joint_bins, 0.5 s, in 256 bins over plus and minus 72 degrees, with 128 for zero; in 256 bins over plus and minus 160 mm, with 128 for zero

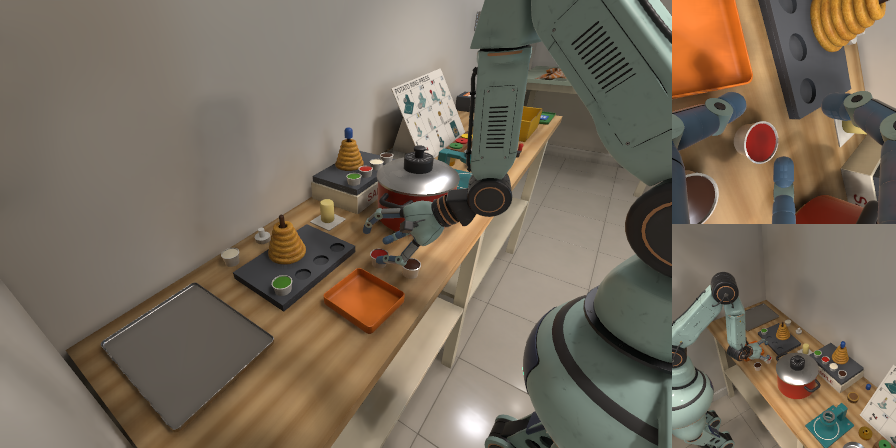R joints 21 35 146 -38 -57 56, 431 -33 83, 74 26 -62, 58 -70 41, 64, tips 0 -40 147, 34 20 146, -35 20 146. Torso joints 314. Base. Camera 114 500 545, 53 -64 -55, -79 -61 -5

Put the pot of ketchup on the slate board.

138 134 125 118 126 126 115 128 128 128 128 128 128 128 128 128 128 128 128 128
